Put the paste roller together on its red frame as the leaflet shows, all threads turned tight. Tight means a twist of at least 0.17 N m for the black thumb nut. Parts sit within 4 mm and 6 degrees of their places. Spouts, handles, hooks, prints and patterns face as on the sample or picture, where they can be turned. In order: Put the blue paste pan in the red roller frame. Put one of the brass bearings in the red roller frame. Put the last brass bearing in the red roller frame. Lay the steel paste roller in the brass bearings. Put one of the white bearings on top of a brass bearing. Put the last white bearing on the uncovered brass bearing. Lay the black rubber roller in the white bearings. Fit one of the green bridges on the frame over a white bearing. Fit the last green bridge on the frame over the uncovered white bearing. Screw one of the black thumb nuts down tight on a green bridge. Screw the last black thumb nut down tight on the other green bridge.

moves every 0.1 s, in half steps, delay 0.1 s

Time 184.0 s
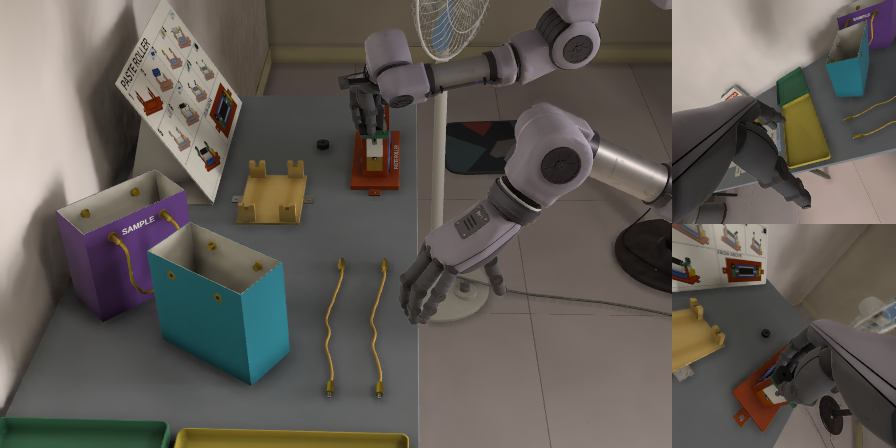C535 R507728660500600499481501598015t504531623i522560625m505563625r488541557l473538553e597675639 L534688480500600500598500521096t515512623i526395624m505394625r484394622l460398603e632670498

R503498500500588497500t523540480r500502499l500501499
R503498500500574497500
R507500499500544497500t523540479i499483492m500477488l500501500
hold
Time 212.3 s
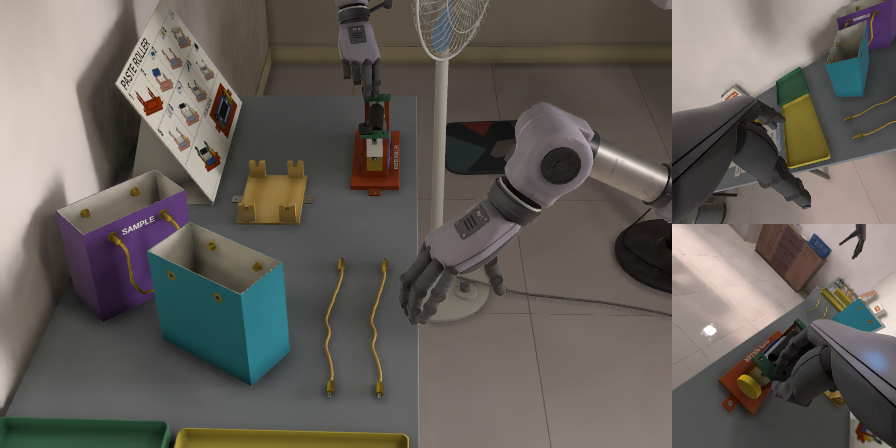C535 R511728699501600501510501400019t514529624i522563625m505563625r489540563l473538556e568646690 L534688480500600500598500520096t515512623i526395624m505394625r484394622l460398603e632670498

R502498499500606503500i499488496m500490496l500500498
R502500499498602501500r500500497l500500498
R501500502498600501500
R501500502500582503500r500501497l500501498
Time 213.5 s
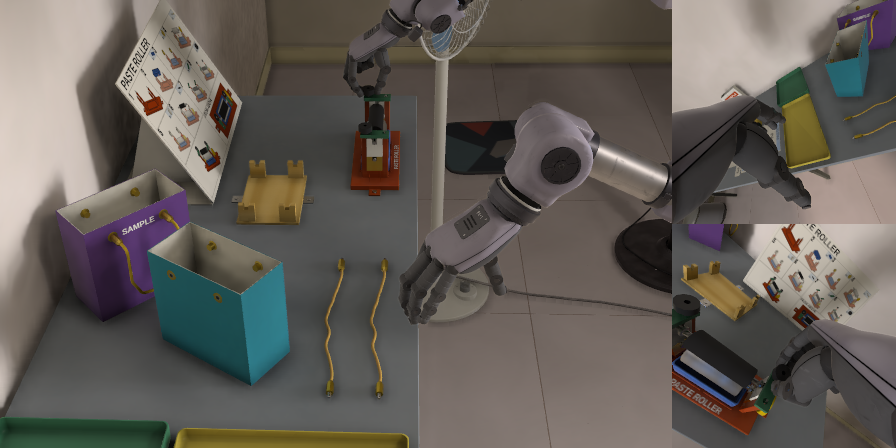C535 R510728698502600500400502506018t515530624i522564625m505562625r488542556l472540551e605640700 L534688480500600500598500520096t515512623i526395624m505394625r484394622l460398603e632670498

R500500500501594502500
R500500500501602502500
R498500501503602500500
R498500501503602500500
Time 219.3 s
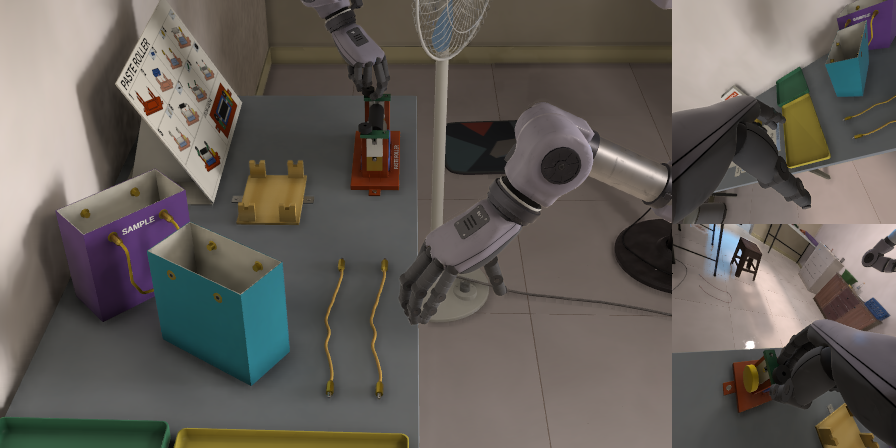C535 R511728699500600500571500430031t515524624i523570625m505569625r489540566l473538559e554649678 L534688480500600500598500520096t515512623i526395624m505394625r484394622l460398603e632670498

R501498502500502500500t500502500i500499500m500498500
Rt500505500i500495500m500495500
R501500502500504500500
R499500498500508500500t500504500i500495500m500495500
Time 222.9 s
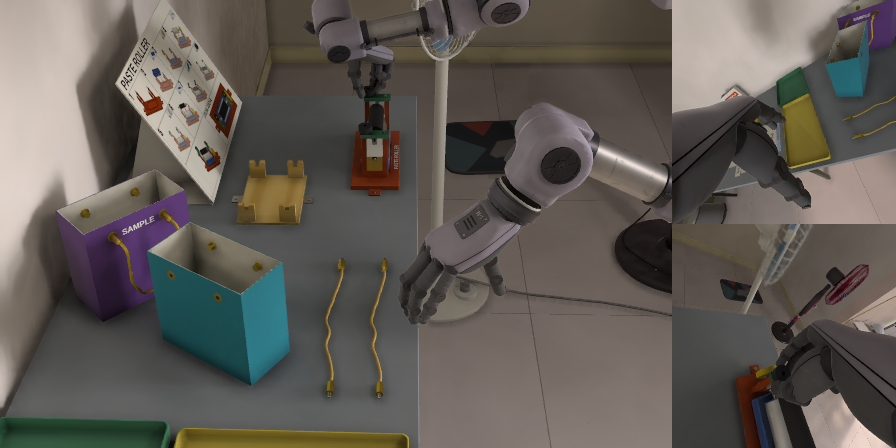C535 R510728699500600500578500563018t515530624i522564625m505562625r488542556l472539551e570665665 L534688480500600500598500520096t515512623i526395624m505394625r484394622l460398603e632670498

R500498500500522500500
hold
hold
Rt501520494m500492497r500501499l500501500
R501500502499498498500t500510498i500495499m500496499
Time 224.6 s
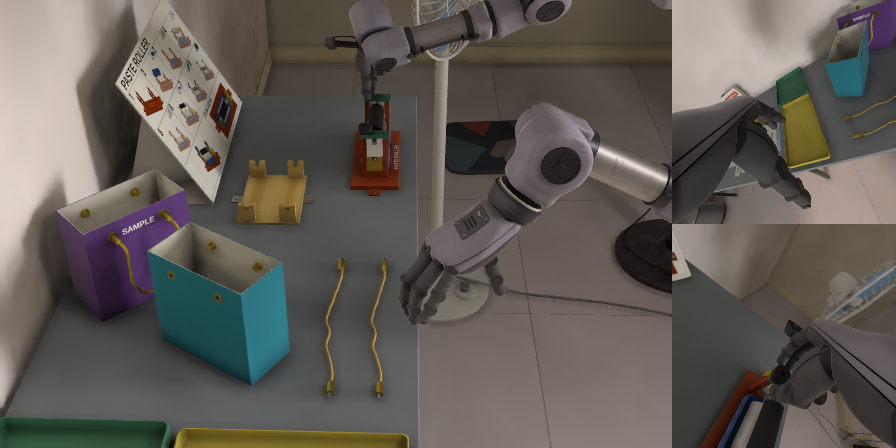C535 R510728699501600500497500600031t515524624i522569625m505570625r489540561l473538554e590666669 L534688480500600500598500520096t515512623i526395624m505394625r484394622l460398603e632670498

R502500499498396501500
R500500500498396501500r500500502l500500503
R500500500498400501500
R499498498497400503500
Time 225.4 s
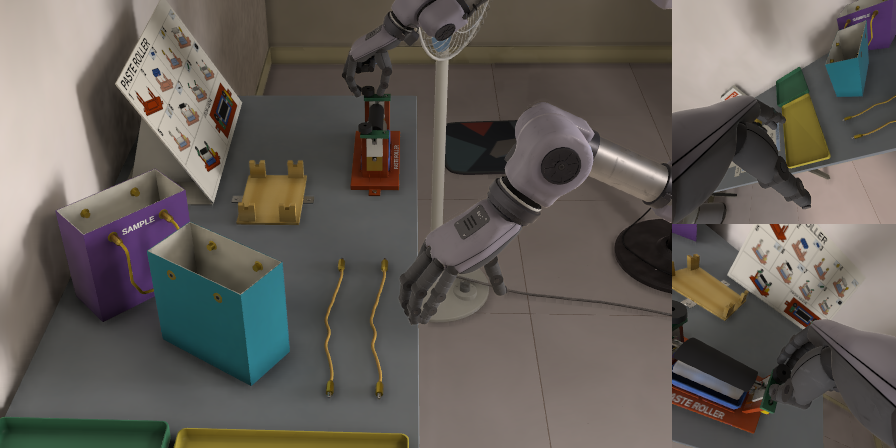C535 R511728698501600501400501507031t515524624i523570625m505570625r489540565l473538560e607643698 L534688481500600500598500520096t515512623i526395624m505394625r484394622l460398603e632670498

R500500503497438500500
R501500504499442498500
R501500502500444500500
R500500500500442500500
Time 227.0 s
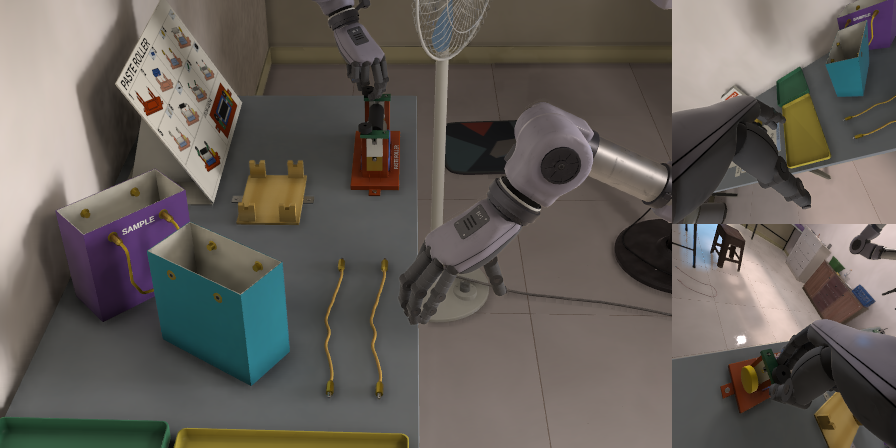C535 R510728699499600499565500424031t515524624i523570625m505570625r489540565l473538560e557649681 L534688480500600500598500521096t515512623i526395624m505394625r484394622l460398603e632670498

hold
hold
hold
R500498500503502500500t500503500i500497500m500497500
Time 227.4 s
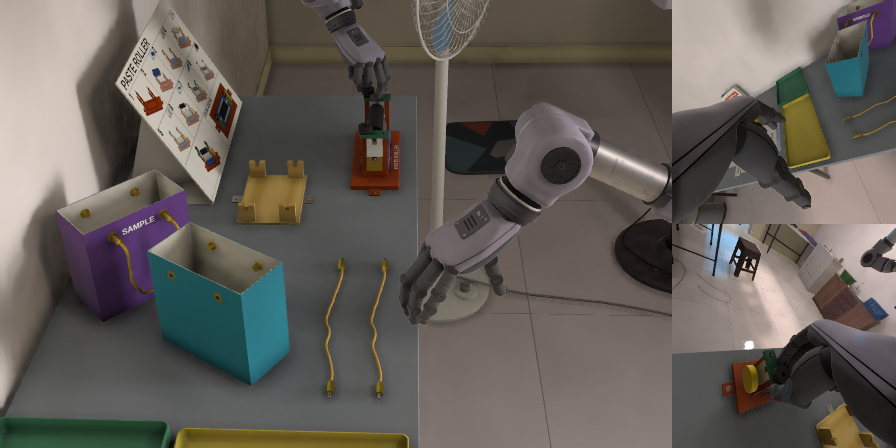C535 R511728699500600499571499429031t515524624i523570625m505570625r489540565l473538560e554649678 L534688480500600500598500520096t515512623i526395624m505394625r484394622l460398603e632670498

R500498500503504500500t500505500i500495500m500495500
R501500502502506499500
R498500501500508500500t500504500i500495500m500495500
R500500500500512500500t500499500i500495500m500495500
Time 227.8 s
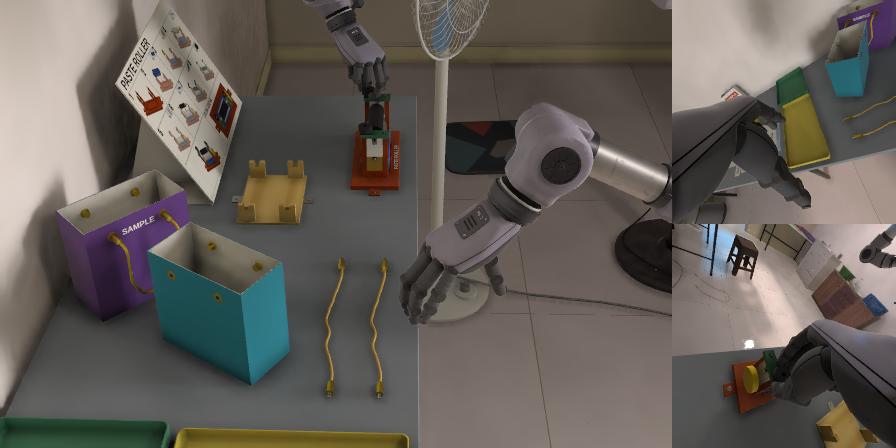C535 R511728699501600501568500427023t515527624i522565625m505565625r489540565l473538560e555649679 L534688480500600500598500520096t515512623i526395624m505394625r484394622l460398603e632670498

R500500500500522500500t500503499i500498499m500499499
R500500500501552502500t501512497i500496498m500496498r500501499l500500498
R500500503500584503500t502520494i499493497m500493497r500500497
R501500502500598503500t502521493i499490497m500491496l500500497
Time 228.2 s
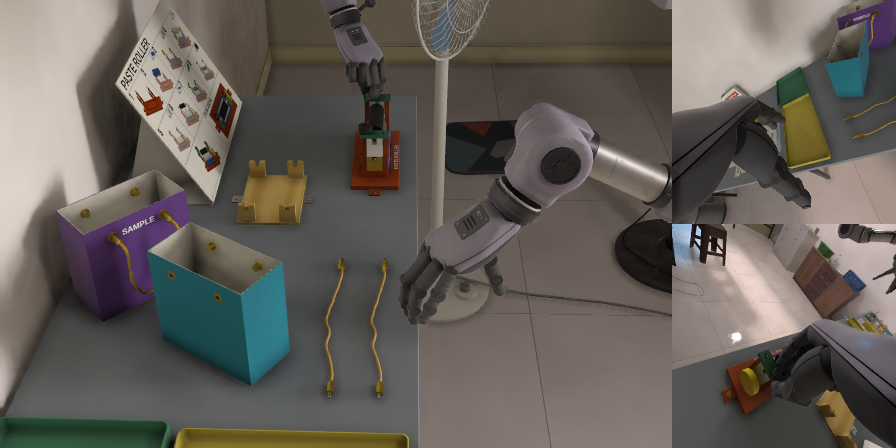C535 R511728699500600502544501410020t515529624i522564625m505564625r489540565l473538559e560648683 L534688480500600500598500520096t515512623i526395624m505394625r484394622l460398603e632670498

R500500500498604501500i499489497m500490496r500500497
R500500500498604501500t502519494r500500497l500500498
R500498500500604503500l500500498
R500500500500598503500r500500497l500500498
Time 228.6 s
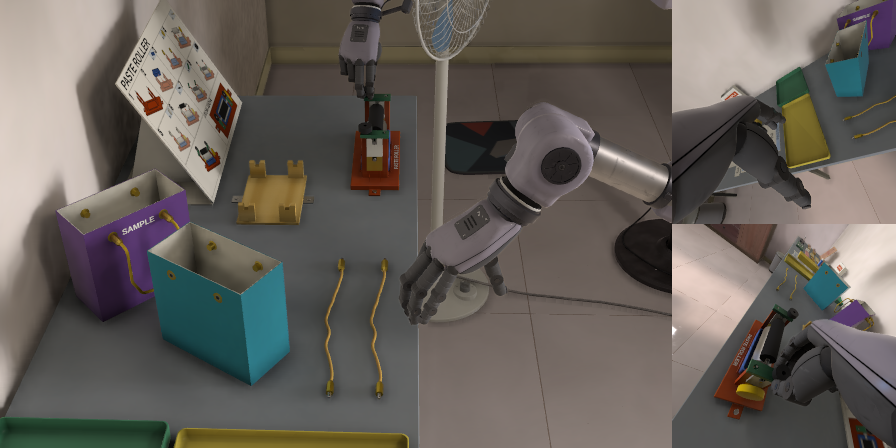C535 R511728699501600502469502405018t515531624i522564625m505564625r489540561l473538556e579641698 L534688480500600500598500520096t515512623i526395624m505394625r484394622l460398603e632670498

R501500502500594503500
R501500502500582503500r500501497l500501498
R500500500500566503500
R500500500500558503500
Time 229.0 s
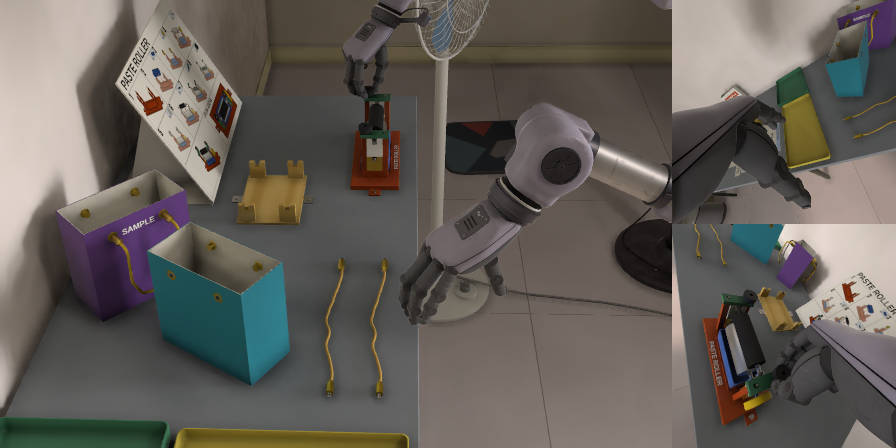C535 R511728699501600501418502443018t515531624i522564625m505564625r488541557l473538553e593631707 L534688480500600500598500520096t515512623i526395624m505394625r484394622l460398603e632670498

R498500501500556503500r500501499l500501498
R498500501501558502500
R500500500501560502500
R500500500501560502500r500502499l500501499
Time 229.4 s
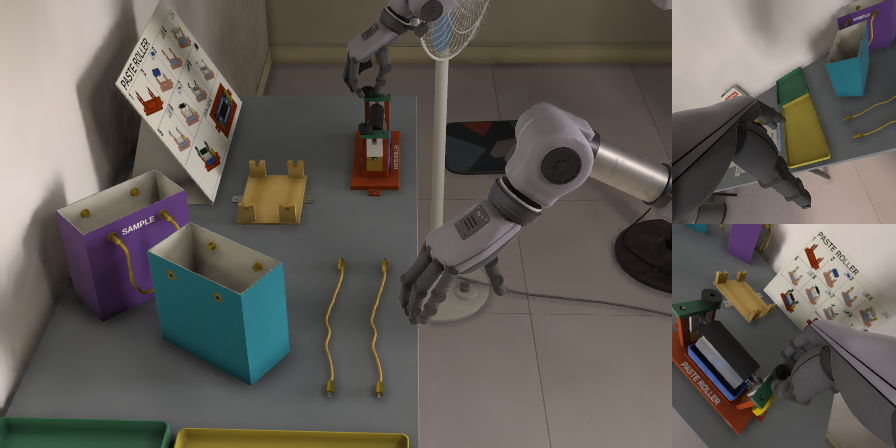C535 R511728698501600500401501483018t515531624i522564625m505564625r488542556l472539551e602636704 L534688480500600500598500520096t515512623i526395624m505394625r484394622l460398603e632670498

R498500501501570502500
R498500501501586502500
R498500501501594502500
R498500501501602502500
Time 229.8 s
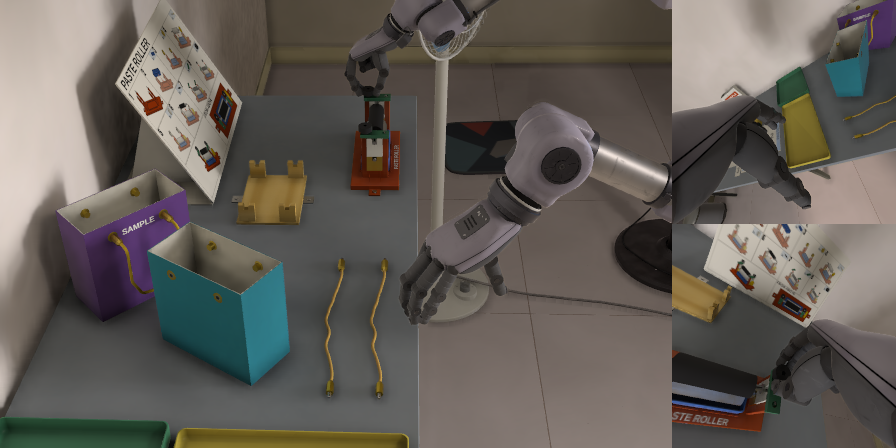C535 R510728698501600500408501539018t515531624i522564625m505564625r488543555l472540551e608646695 L534688480500600500598500521096t515512623i526395624m505394625r484394622l460398603e632670498

R500500503501604502500
R500500503501602502500
R500500503502600499500
R500500503502602499500
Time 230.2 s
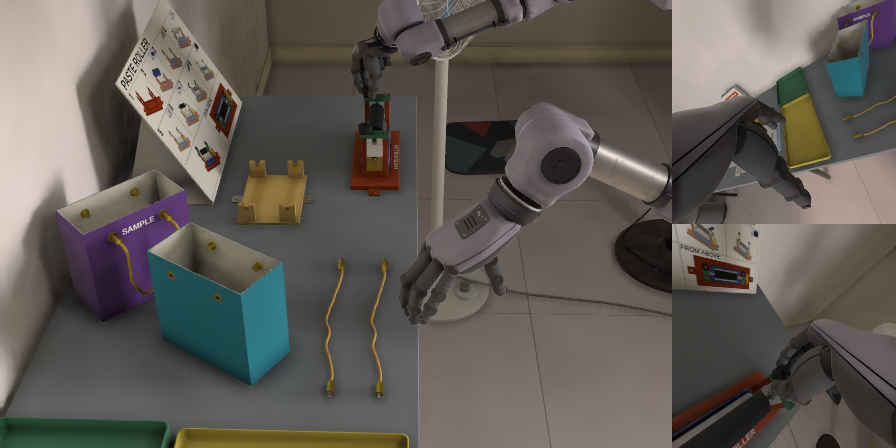C535 R510728698499600500461500592018t515530624i522564625m505563625r488543555l472540551e603660679 L534688480500600500598500521096t515512623i526395624m505394625r484394622l460398603e632670498

R500500503502602499500
R501500504502602499500
R501500504500602500500
R503500503500600500500
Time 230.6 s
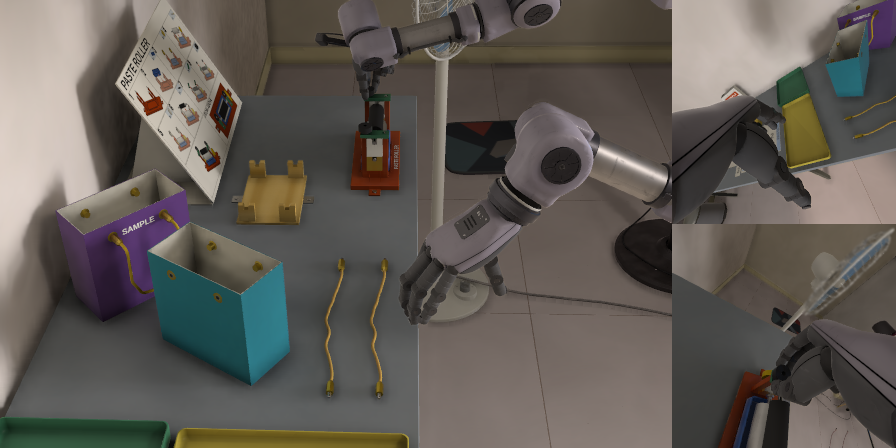C535 R510728699499600500536500593018t515530624i522564625m505563625r488543555l472540551e584667667 L534688480500600500598500521096t515512623i526395624m505394625r484394622l460398603e632670498

R503500503502592499500
R501500502500576497500
R501500502499552498500
R501500502500522500500
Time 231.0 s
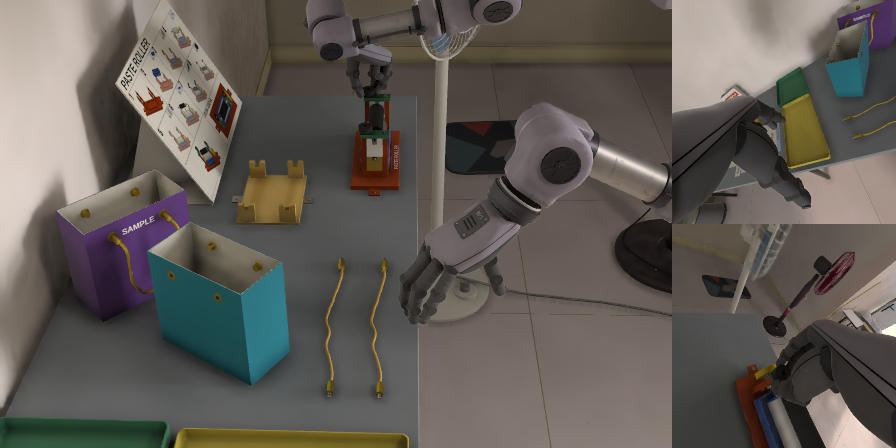C535 R510728699500600501585500553018t515530624i522564625m505563625r488543555l472540551e567664664 L534688480500600500598500520096t515512623i526395624m505394625r484394622l460398603e632670498

hold
hold
Rt502518494m500491497
Rt501509498i500495499m500496499
R501500502500496500500t500499500i500501500m500500499
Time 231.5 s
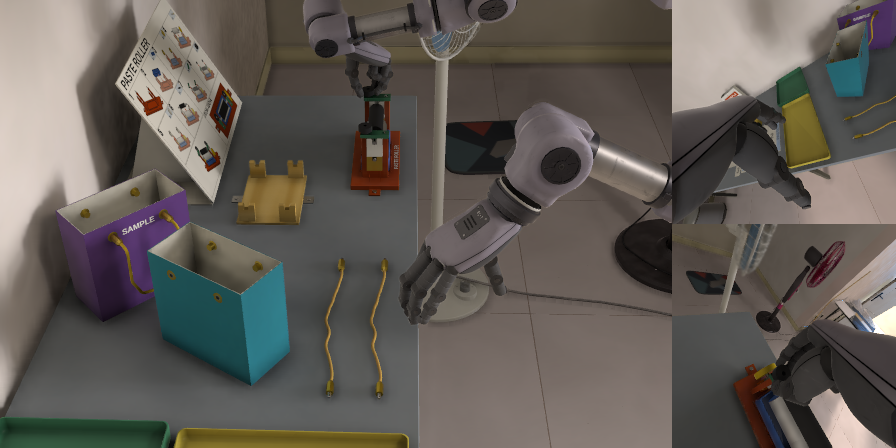C535 R510728699500600501587500549018t515530624i522564625m505563625r488543555l472540551e565663665 L534688480500600500598500520096t515512623i526395624m505394625r484394622l460398603e632670498

R501500502500494500500m500501500
R501500502500492500500i500501500
R500500500500488500500t500500499i500501500m500501500
R500500500500478500500i500502500m500502500
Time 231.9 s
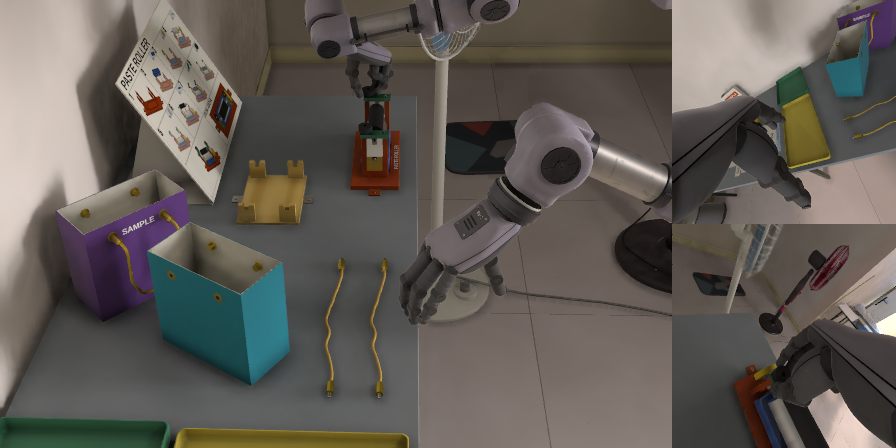C535 R510728699500600501584500554022t515527624i522565625m505565625r488543555l472540551e566663665 L534688480500600500598500520096t515512623i526395624m505394625r484394622l460398603e632670498

R500500500500448500500t500497500i500504500m500505500
R500500500500416500500t500497500
R502502499500402500500m500502500
R502502499500398500500r500499503l500499502
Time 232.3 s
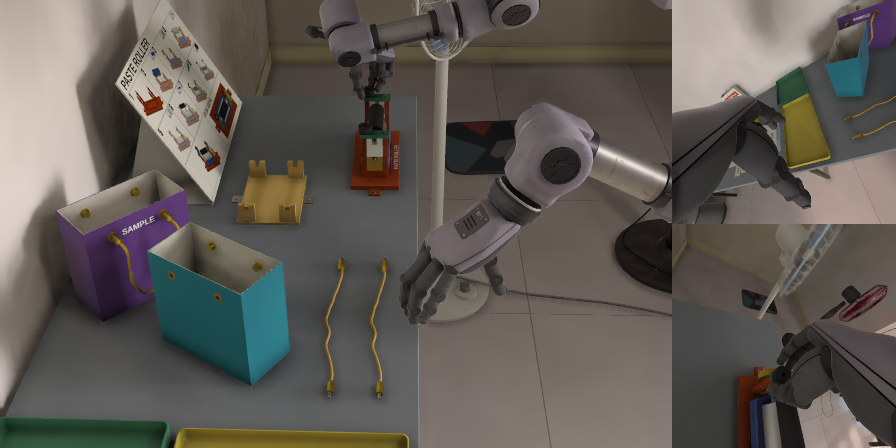C535 R510728699500600501552500585029t515525624i522569625m505569625r488543555l472540551e575666665 L534688480500600500598500520096t515512623i526395624m505394625r484394622l460398603e632670498

R500500500500396500500r500498504l500499504
R500498500500398500500r500497506l500499504
R499498498500400500500t500500501r500498506l500499505
R499500498500400500500r500499505l500499504
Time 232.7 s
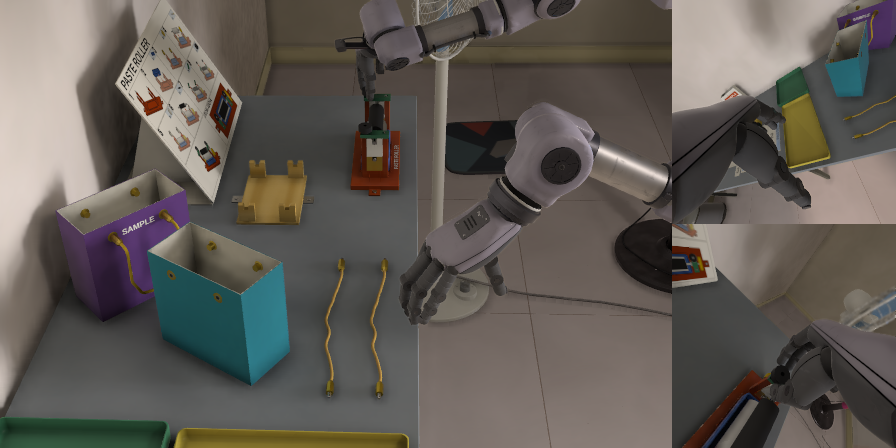C535 R510728699501600501477499597030t515524624i522569625m505569625r489541561l473539555e595665672 L534688480500600500598500520096t515512623i526395624m505394625r484394622l460398603e632670498

R502500499498398501500r500500504l500499504
R502500499498398501500m500501500
R500498500497396500500
R499498498497400500500
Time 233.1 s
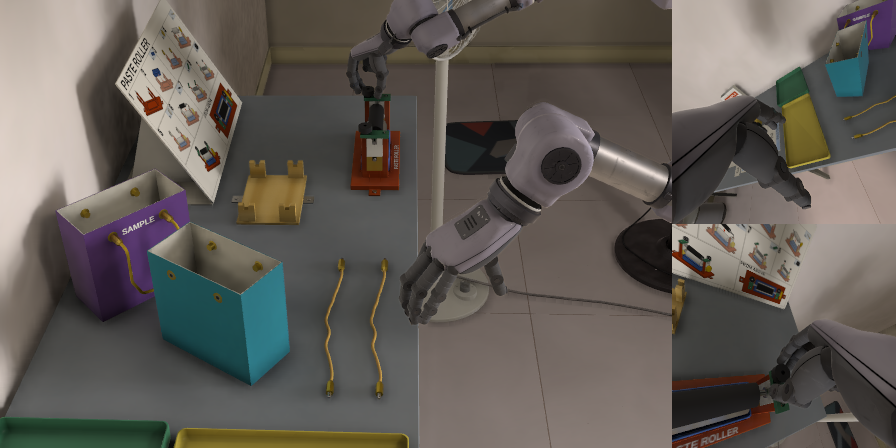C535 R510728698501600502416500554030t516524625i522569625m505570625r489540566l473538559e607654687 L534688480500600500598500520096t515512623i526395624m505394625r484394622l460398603e632670498

R501498502498414501500
R501500502498426501500
R500500503497432500500
R498500504499438498500
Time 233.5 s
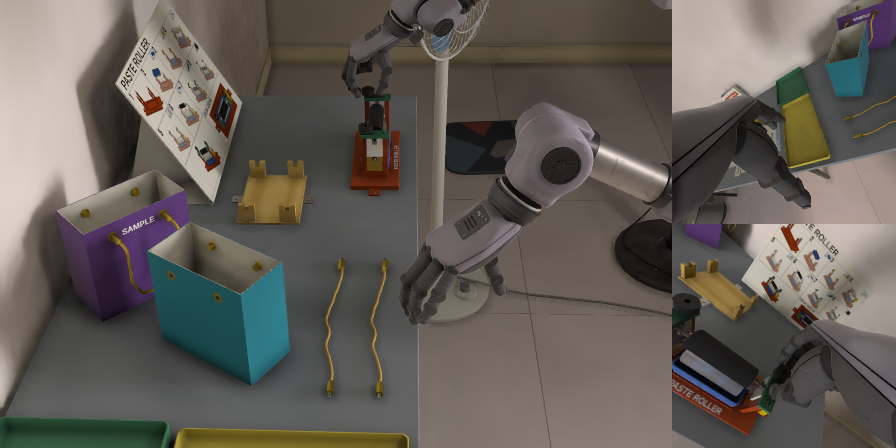C535 R511728698500600502400500494030t515525625i522569625m505570625r489540566l473538559e606641699 L534688480500600500598500520096t515512623i526395624m505394625r484394622l460398603e632670498

R500500503499442498500t500499500
R501500502499442498500
R501500502499440498500
R500500500499436498500t499499500
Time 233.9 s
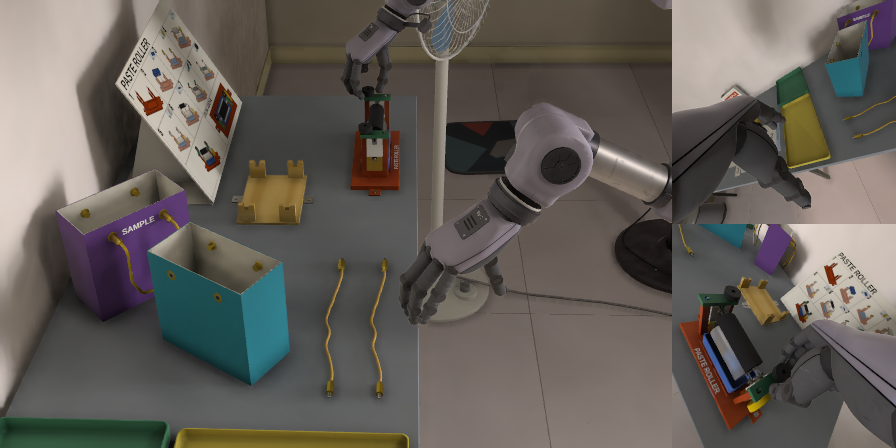C535 R511728699501600502412502452030t516524625i522569625m505570625r489540566l473538559e598632706 L534688480500600500598500520096t515512623i526395624m505394625r484394622l460398603e632670498

R497498497497432500500
R499496498497422500500
R499498498499410498500
R497498500500402497500
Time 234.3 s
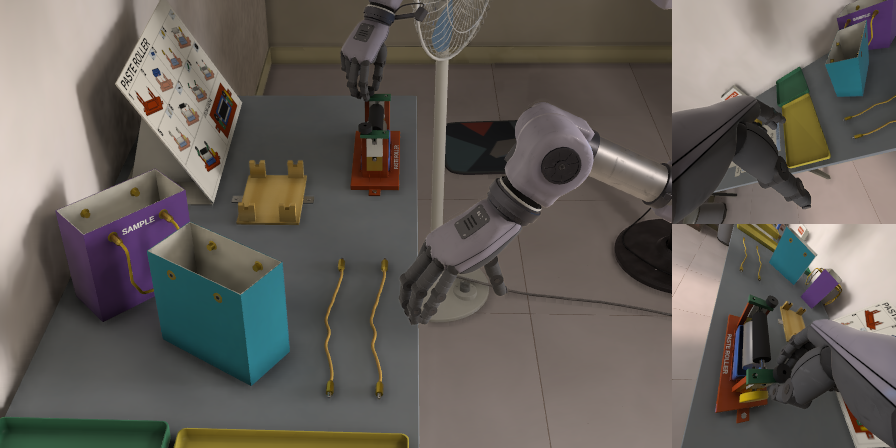C535 R511728699499600502451501413031t515524625i522569625m505570625r489540566l473538559e588635704 L534688480500600500598500520096t515512623i526395624m505394625r484394622l460398603e632670498

R499498498500396497500
R500500500499398496500
R500500500500396494500
R499498498502406496500
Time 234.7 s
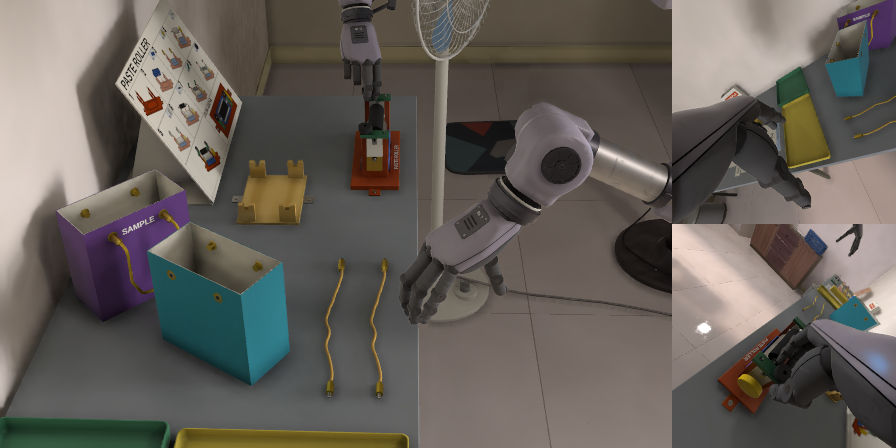C535 R511728699499600501524501403031t515524625i522569625m505570625r489540566l473538559e569646692 L534688480500600500598500521096t515512623i526395624m505394625r484394622l460398603e632670498

R499498498502420496500
R502498499502444496500
R499498498502474496500
R501498502502494499500
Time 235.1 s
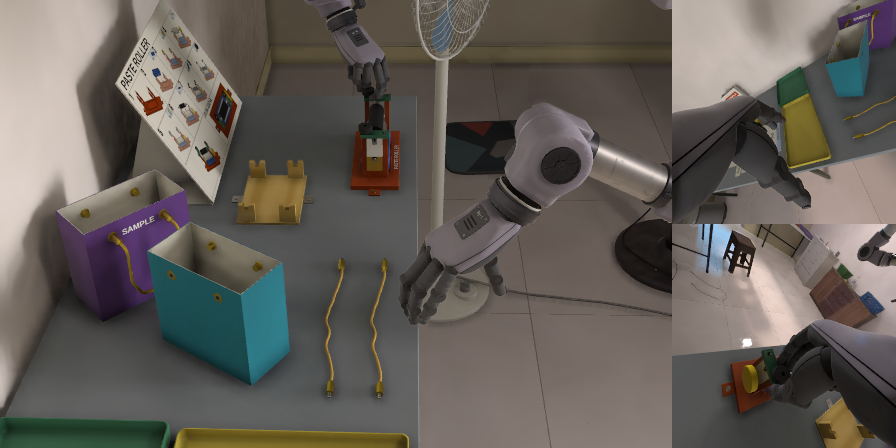C535 R511728699500600500569500427031t515524625i523570625m505570625r489540566l473538559e556649679 L534688480500600500598500521096t515512623i526395624m505394625r484394622l460398603e632670498

hold
hold
hold
Rt500504500i500496500m500497500
R500502500500502500500t500506500i500495500m500495500
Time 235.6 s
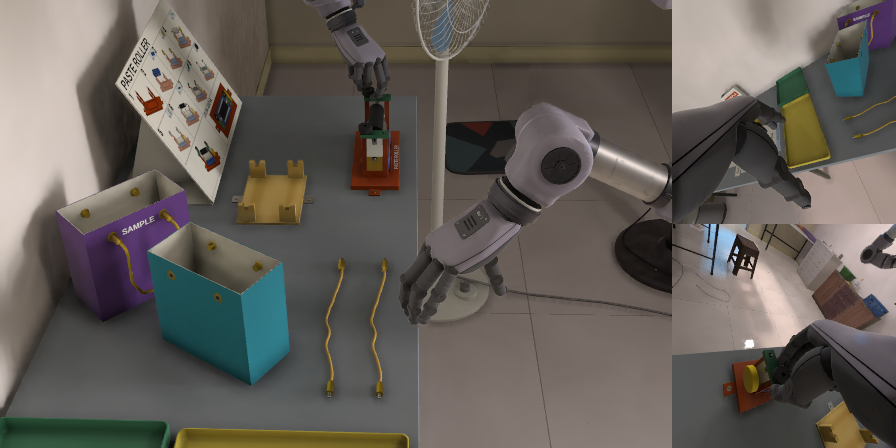C535 R511728699500600501569501428031t515524625i522569625m505570625r489540566l473538559e556650679 L534688480500600500598500520096t515512623i526395624m505394625r484394622l460398603e632670498

R500502500500504500500i500495500
R499500498499506498500t500505500i500495500m500495500
R500500500499512498500t500500499i500495500m500495500
R499500498500522500500t500502500i500499500m500499500
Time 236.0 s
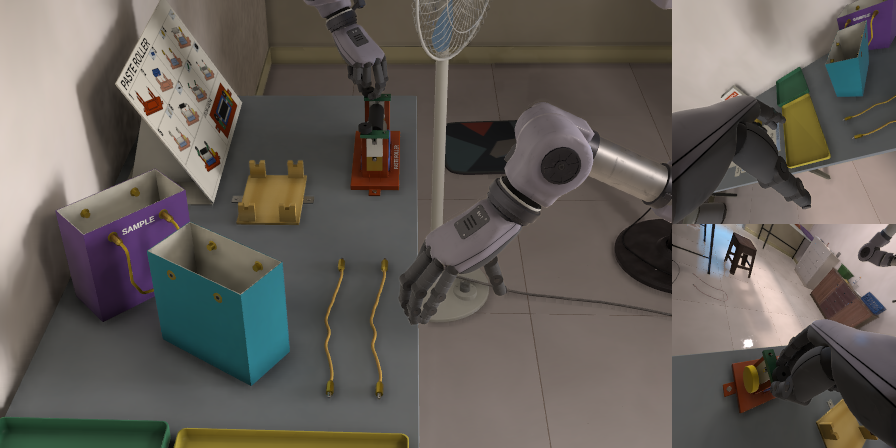C535 R511728699500600500567500426022t515528625i522564626m505565625r489540566l473538559e555649679 L534688480500600500598500520096t515512623i526395624m505394625r484394622l460398603e632670498

R500502500501552502500t501510497i500496498m500497498r500500499l500500499
R500502500501584502500t502519495i499493497m500494497r500500497l500500497
R500500500498598501500t502523492i499489496m500491496
R500500500498602501500r500500497l500500498
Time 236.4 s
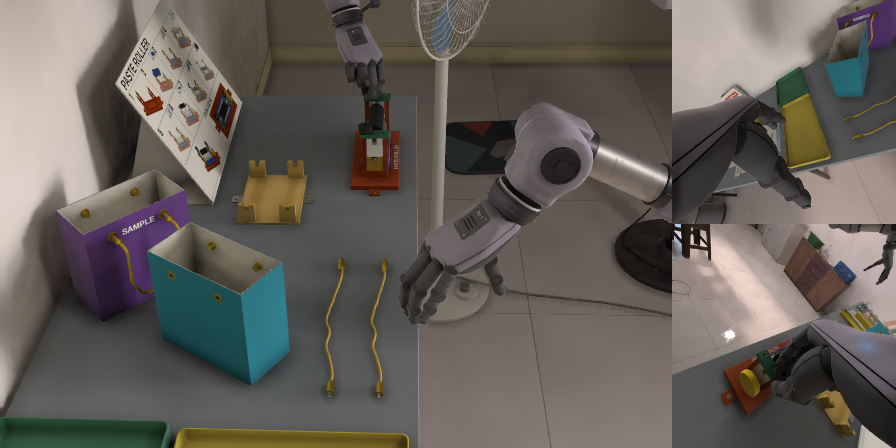C535 R511728699501600501534501406019t515530624i522563625m505564625r489540565l473538558e563647687 L534688480500600500598500520096t515512623i526395624m505394625r484394622l460398603e632670498

R499500498500602503500t502521493m500490496r500500497l500500498
R499500498500600503500l500500498
R499500498500598503500r500500497l500500498
R500500500500598503500
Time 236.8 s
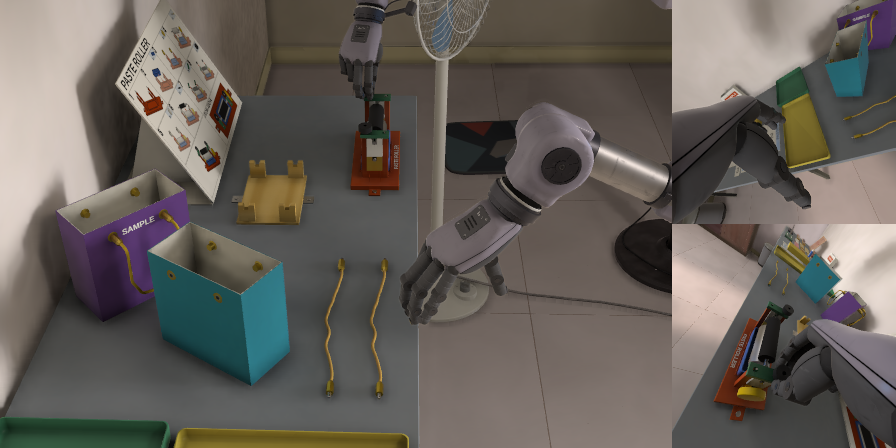C535 R511728699501600501460502408018t515530624i522563625m505564625r489540561l473538555e583639701 L534688480500600501598500520096t515512623i526395624m505394625r484394622l460398603e632670498

R498500501500584503500r500501497l500501498
R498500501500568503500
R498500501500560503500
R498500501501558502500r500501499l500501498
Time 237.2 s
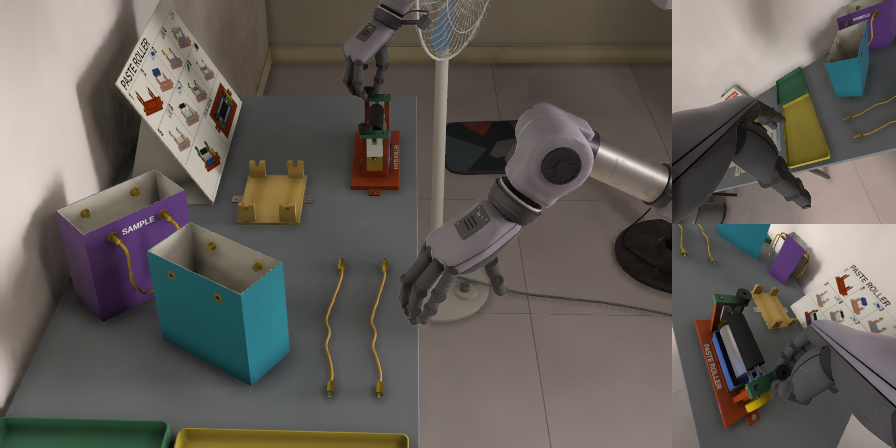C535 R511728698501600501414501450018t514530624i522563625m505564625r488541557l473539553e595632706 L534688480500600500598500520096t515512623i526395624m505394625r484394622l460398603e632670498

R498500501500560500500
R498500501498560501500t510521493r500501499
R498500501500564503500
R498500501501578502500t517521494i499489497l500501500
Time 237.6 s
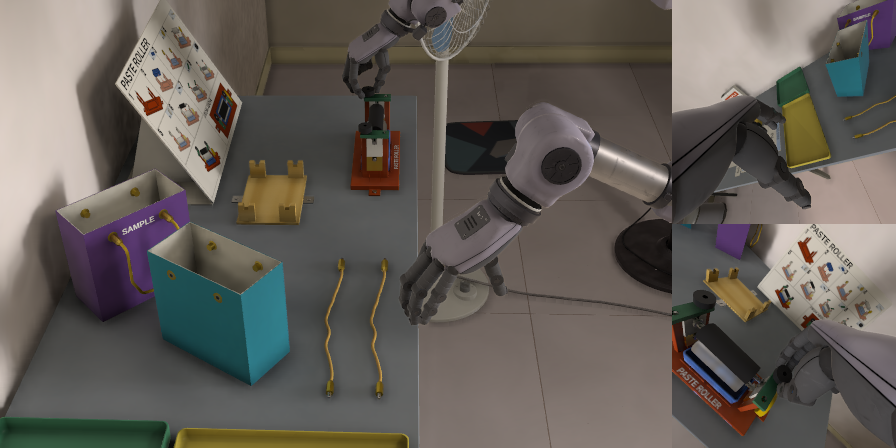C535 R510728698501600500400501490018t505531623i522563625m505564625r488542556l472540551e604639701 L534688480500600500598500521096t515512623i526395624m505394625r484394622l460398603e632670498

R499500498500594500500
R498500494498600501500i499486496m500495498
R493500492500604503500t508519493i499484494m500496498
R492500494501604502500
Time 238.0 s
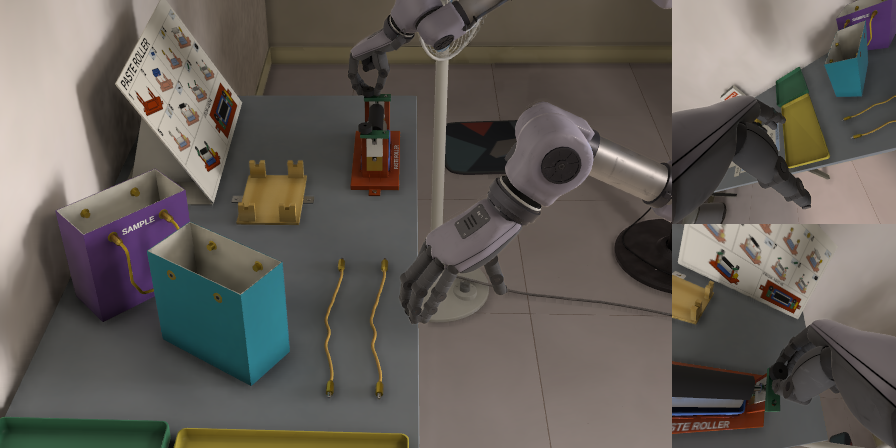C535 R511728699501600500415501552016t515532624i522565626m505559624r488543556l472541551e608650691 L534688481500600500598500520096t515512623i526395624m505394625r484394622l460398603e632670498

R492500494501604502500
R490500495500604500500
R490500498500602500500i499485496m500498499
R489498499500604500500
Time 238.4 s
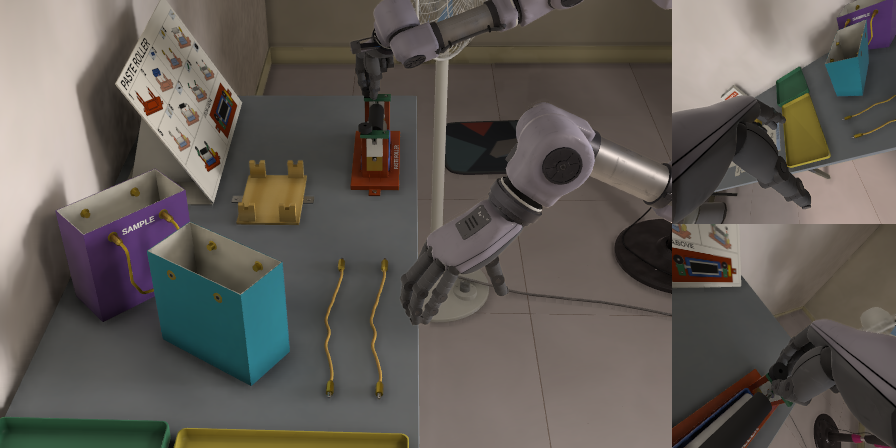C535 R511728699500600500475500597016t515531624i522564625m505559623r488543556l472541551e598663675 L534688480500600500598500521096t515512623i526395624m505394625r484394622l460398603e632670498

R489498499502602499500
R489500502502604499500
R490500504500600500500
R491498505500588500500t503521493i499488496m500496498
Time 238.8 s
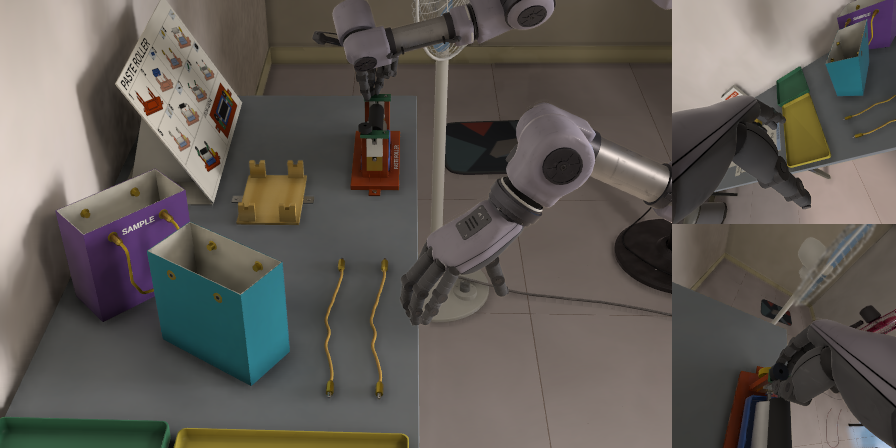C535 R511729698500600500550500587016t514531624i522564626m505559624r488543556l472541551e579667665 L534688480500600500598500521096t515512623i526395624m505394625r484394622l460398603e632670498

R492498507500574500500
R494498508499542498500
R495498507499518498500
Rt509519494m500494497
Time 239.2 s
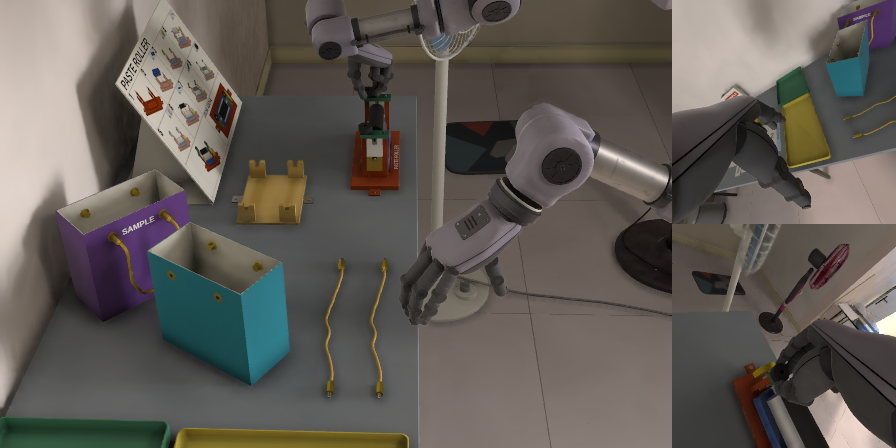C535 R511729698500600500586500551016t510532623i522564626m505560624r488543556l472541551e566663665 L534688480500600500598500521096t515512623i526395624m505394625r484394622l460398603e632670498

hold
Rt508515496i499490497m500495498
R497498508500498500500t502506498i500496499m500498499
R497498508500496500500t499500500i500501500m500501500
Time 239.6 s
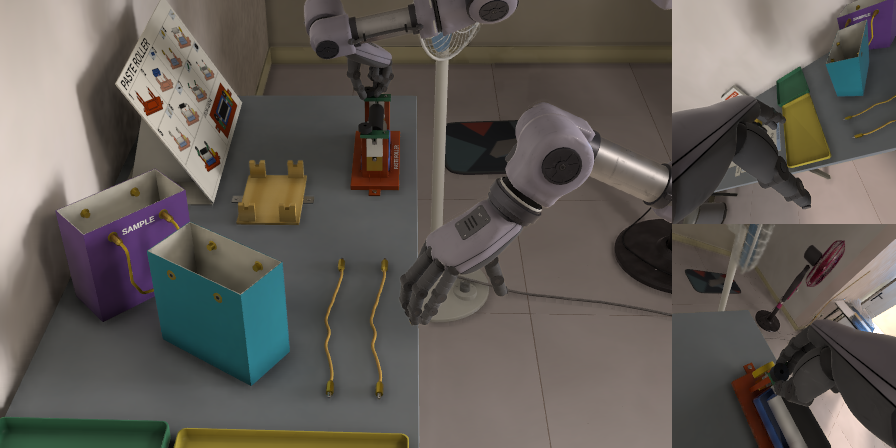C535 R511728698500600500587500549016t511531623i522564626m505560624r488543556l472541551e565663665 L534688480500600500598500520096t515512623i526395624m505394625r484394622l460398603e632670498

R495498507500494500500t499500500
R497498505500492500500t501500500i500501500m500501500
R497498505500488500500t501500500i500501500m500501500
R497498505499480498500t501498500i500503500m500503500
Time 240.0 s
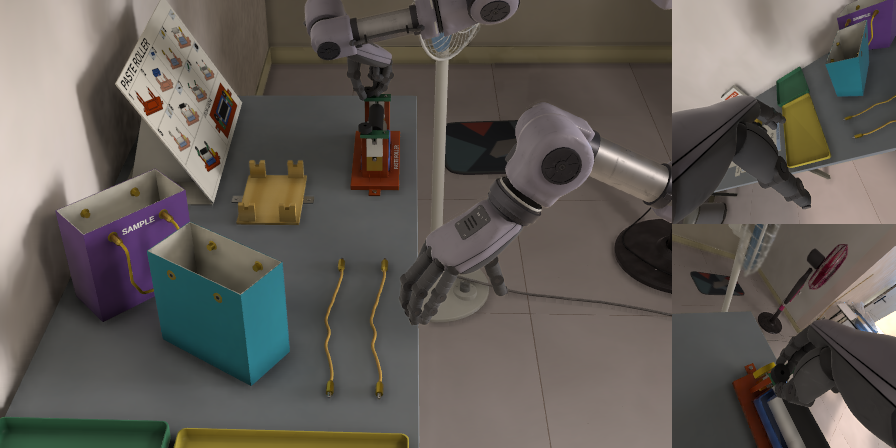C535 R510728698500600501585500552019t509530623i522566626m505562624r488543556l472541551e566663664 L534688480500600500598500520096t515512623i526395624m505394625r484394622l460398603e632670498

R498500504499448498500t503495500i500504500m500506500r500499502l500499502
R498500501497412500500t506494501m500507501r500499505l500499504
R502502499497396500500t505496501r500499505l500499504
R502502499500392500500m500502501r500499506l500499504
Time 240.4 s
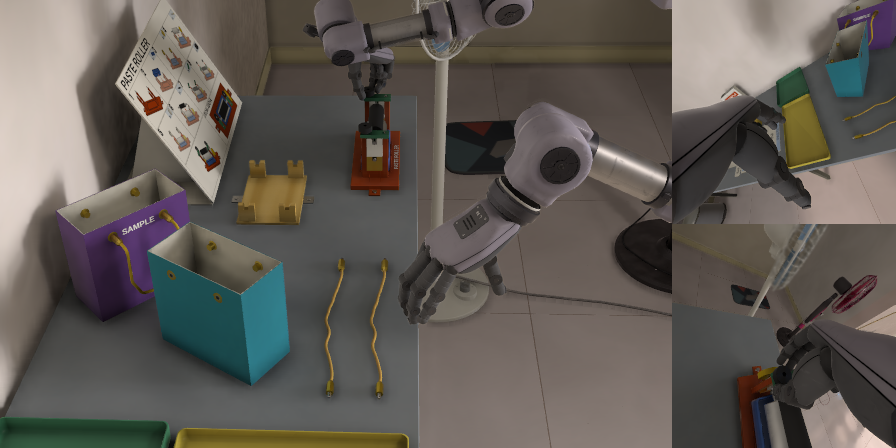C535 R510728699500600500559500580029t512525624i522570626m505568624r488542558l472540553e575666665 L534688480500600500598500520096t515512623i526395624m505394625r484394622l460398603e631670498

R502500499500390500500t501500500r500499505l500499504
R502500499500390500500m500499500r500499504l500499503
R500500500500390500500l500499502
R499500498498392501500
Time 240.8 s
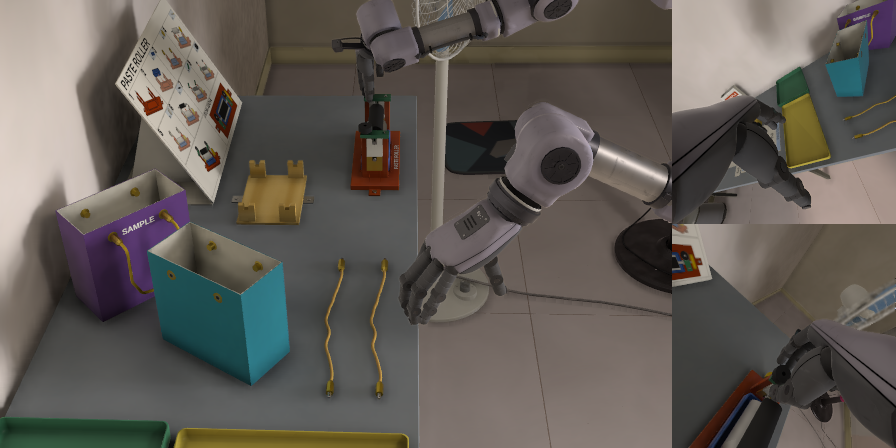C535 R510728699501600501481499598031t515524624i523570626m505570625r489540565l473538558e596665673 L534688480500600500598500520096t515512623i526395624m505394625r484394622l460398603e632670498

R502500499497392500500
R503500500497390500500l500500501
R500500500497396500500
R501500502497402500500t499501500
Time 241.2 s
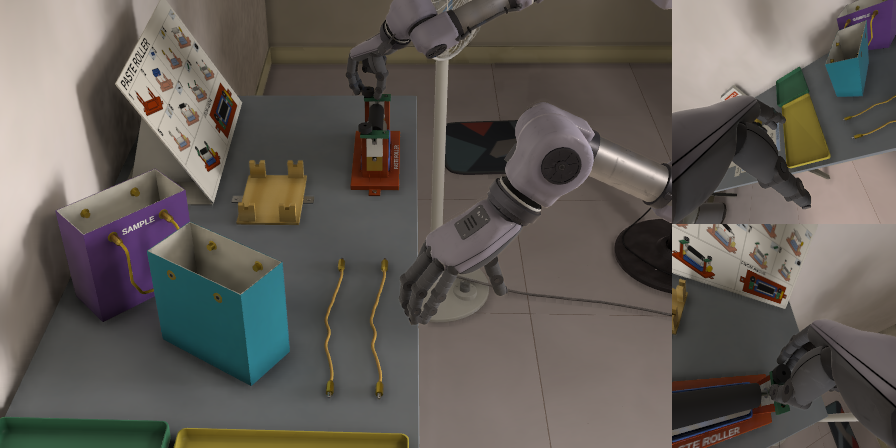C535 R510728698501600501416500554032t516523624i523570626m505569625r489540566l473538559e608652689 L534688480500600500598500520096t515512623i526395624m505394625r484394622l460398603e632670498

R502500506498414501500
R504500510500432500500t495501500
R503500513502438499500t492501500
R500500516502440499500
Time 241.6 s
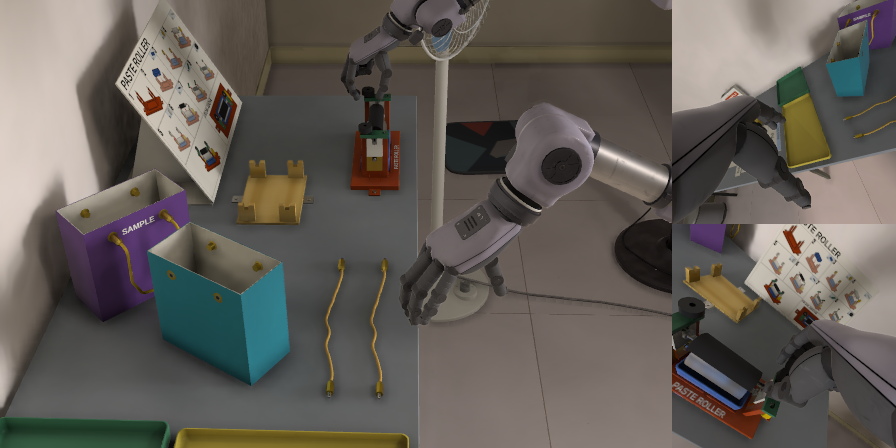C535 R510729696500600500400500493030t523525624i523570626m505569625r489540566l473538560e605640700 L534688480500600500598500521096t515512623i526395624m505394625r484394622l460398603e632670498

R500500518502440499500t485499500
R500500518503440500500t482497500
R499498520503440500500t479495500
R496498522504434502500t477492501
